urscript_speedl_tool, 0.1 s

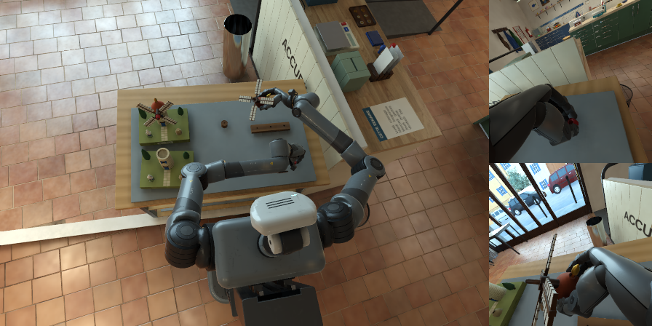R 177 1009 673, -83 53 -19, -5 27 96, 50, tips 17 12 124, 26 79 125, 6 79 125, -14 42 56. L 348 1131 438, 13 98 -17, -79 0 -61, 7, tips 17 -35 123, 25 -58 124, 6 -58 124, -13 -41 57. Base. Camera 1184, 9 93 35, 100 -10 0

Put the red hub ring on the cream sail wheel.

speedl(in_tool([0.000, 0.000, 0.000, 0.00, 0.00, 0.00]), a=5) # right
rq_move(162) # right
set_thumb([0.000, 0.000, 0.000]) # right
set_index([0.000, 0.000, 0.000]) # right
set_middle([0.000, 0.000, 0.000]) # right
set_ring([0.000, 0.000, 0.000]) # right
speedl(in_tool([0.037, 0.013, -0.107, 0.19, 0.06, -0.17]), a=5) # left
rq_move(255) # left
set_thumb([0.000, 0.000, 0.000]) # left
set_index([0.000, 0.000, 0.000]) # left
set_middle([0.000, 0.000, 0.000]) # left
set_ring([0.000, 0.000, 0.000]) # left
set_base([0.000, 0.000, 0.00])
